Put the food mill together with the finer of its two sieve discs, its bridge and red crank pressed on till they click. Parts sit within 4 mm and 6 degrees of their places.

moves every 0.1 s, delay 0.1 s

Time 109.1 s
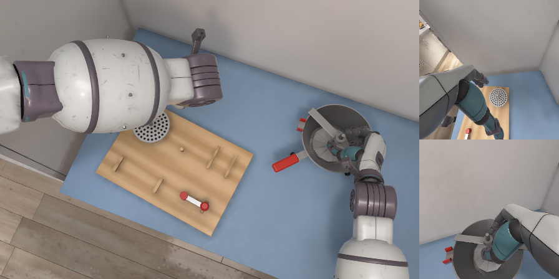C575 R590753319466581548581500559025t521527653i522589655m509555593e567714164 L474719337517597518598482502119t521514652i530370654m506370654e403610284

Rt500504500i500495500
Rt500504500i500495500
Rt500504500i501495500
Ri501495500
Rt500504500i500499500
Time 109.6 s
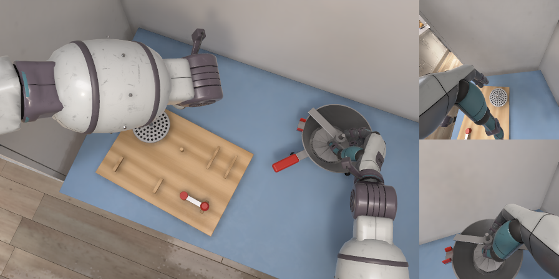C575 R590753319466581548581500559016t521533653i523582655m509555593e567714164 L475719337517597518598482502119t521514652i530370654m506370654e403610284

Rt500504500
Rt500504500
Rt500499500i500498500
Rt500504499i501493499m500500498
Rt500507498i501490498m500499496
Rt500506498i501493498
Rt501507498i501493498m500500496
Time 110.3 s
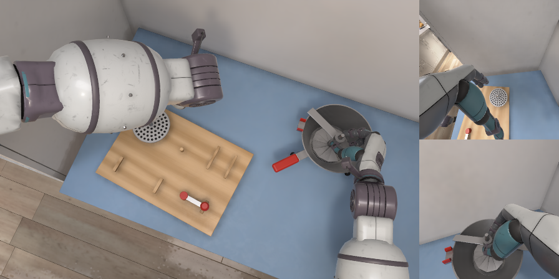C575 R590753319466581548581500559011t521536653i523579655m509554591e567714164 L475719337517597518598482502119t521514652i530370654m506370654e403610284

Ri501493498m500500496
Rm500500496
Rt501507499i501492498m500500496
Rt501508499m500500496
Rm500500496
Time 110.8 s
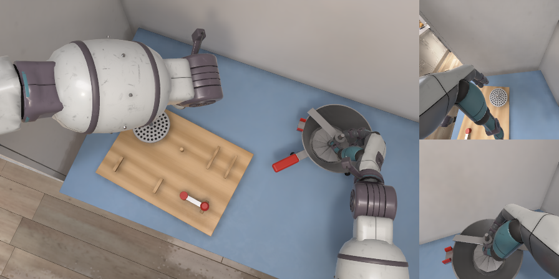C575 R590753319466581548581500559010t521536653i523579655m509554584e567714164 L475719337517597518598482502119t521514652i530370654m506370654e403610284

Rt501509498i501491498m500500497
Rm500501497
hold
Rt501509498i502490498m500501499
R499497502i502490497
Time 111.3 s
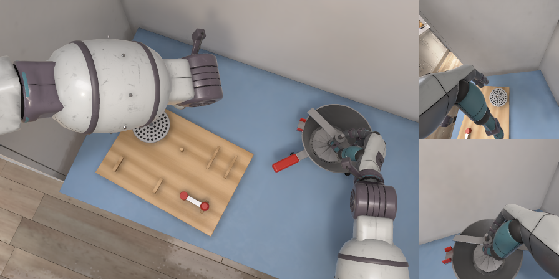C575 R590753319466581548581500559011t521537653i523579655m509555579e567714164 L475719337517597518598482502119t521514652i530370654m506370654e403610284

R498494503t501510497
R498490503500498500500t501511497i501489497
R499488501500496500500t501512497i501487497
R500491501500491500500t502513497i502486496
R501495501500486500500t502514496i502485495
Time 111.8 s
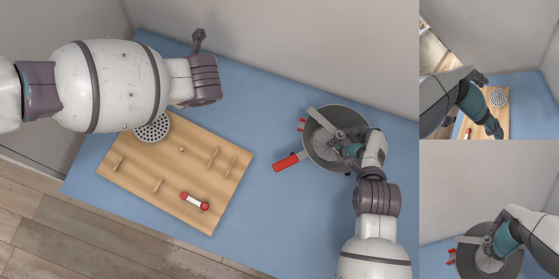C575 R590749320464581546579500562010t521537653i523579655m509555579e567713165 L475719337517597518598482502119t521514652i530370654m506370654e403610284

R502499502500483500500
R502499502500483500500i502486496
R502499502500482500500
R501499502500482500500e497502520
R501499502500483500500
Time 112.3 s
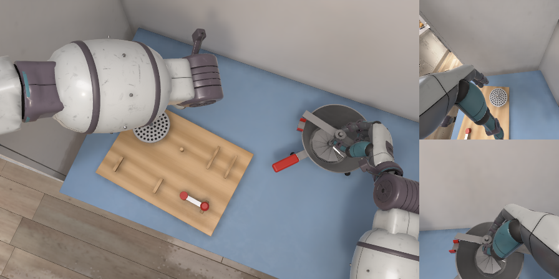C575 R590749321451581532555500584010t522537653i523579655m509555579e566715173 L475719337517597518598482502119t521514652i530370654m506370654e403610284

R501499502500484500500
R501498501501489501500
hold
hold
hold
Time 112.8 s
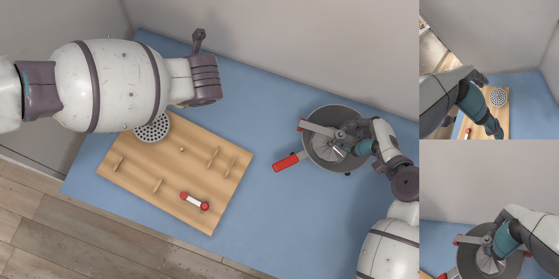C575 R590749321446581524541500591010t521537653i523579655m509555579e565716179 L475719337517597518598482502119t521514652i530370654m506370654e403610284

hold
R502501501499500502500
R503502501499499504500
R503504501
R502505500
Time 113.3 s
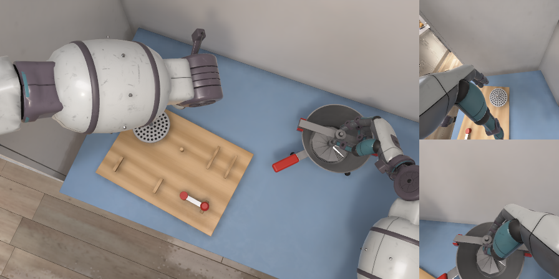C575 R590749321443579523540502592010t521537653i523579655m509555579e564716181 L475719337517597518598482502119t521514652i530370654m506370654e403610284

R501505500
R500505500
R500505500
R500505500
R500503500
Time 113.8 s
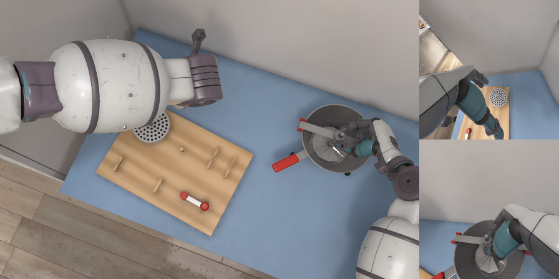C575 R591753321443579523540502592010t521537653i523579655m509555579e564718182 L475719337517597518598482502119t521514652i530370654m506370654e403610284

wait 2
R500501500t502511497i502488497
R499500500t501504499i501496499
Rt500499500i500501500
R500500500
hold
Rt500499500i500501500
Rt500497500i499502500
Rt500494500i499506500m500499503
Rm500500507
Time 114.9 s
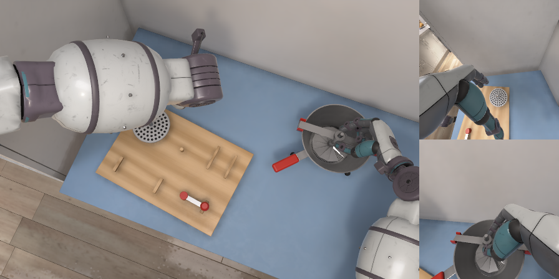C575 R591753321443579523540502592015t521534653i523582655m509555579e564718182 L475719337517597518598482502119t521514652i530370654m506370654e403610284

Rm500500507
Rm500500508
R499499500m500499506
R499495500m500499504
R499490499m499500503
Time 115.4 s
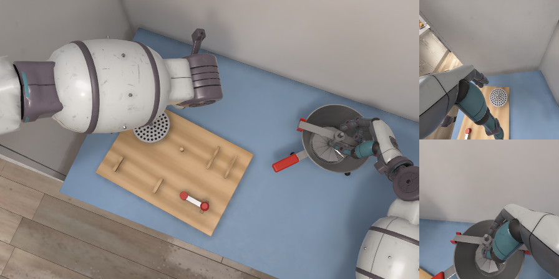C575 R591753321443579523540502592021t521530653i522587655m509554590e564718181 L475719337517597518598482502119t521514652i530370654m506370654e403610284

R498488499
R498489499
R498494500
hold
R500501500
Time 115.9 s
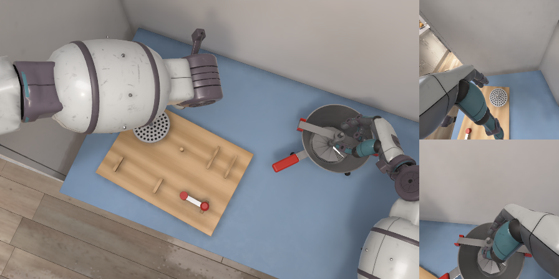C575 R590748321443579523540502592021t521529653i522587655m508554592e564716181 L475719337517597518598482502119t521514652i530370654m506370654e403610284

Rt500501501i500497500
Rt500504501i500494500
Rt500508500
Rt500506500i501494500
Rt500505500i501495500
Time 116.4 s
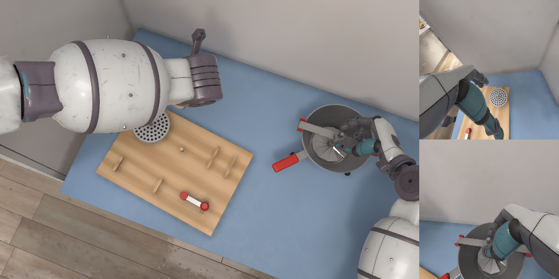C575 R590748321443579523540502592015t521533654i523582655m508554592e564716181 L475719337517597518598482502119t521514652i530370654m506370654e403610284

Rt501503499i501495499
Rt501513496i502486496m500500498
Rt500501500i500498500m500500501
Rt500507498i501493498m500500499
Rt501513496i502486495m501500496
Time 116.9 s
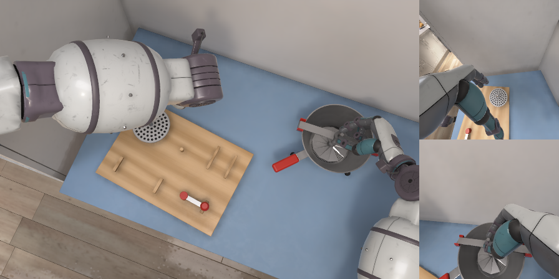C575 R590748321443579523540502592002t522542652i524574654m508554592e564716181 L475719337517597518598482502119t521514652i530370654m506370654e403610284

Rt499496501i499504501m500500501
R500502500i499506502
R500505500t500493502i499507502
R500509500t500497501i499503500
R500510500t500500501i500500499
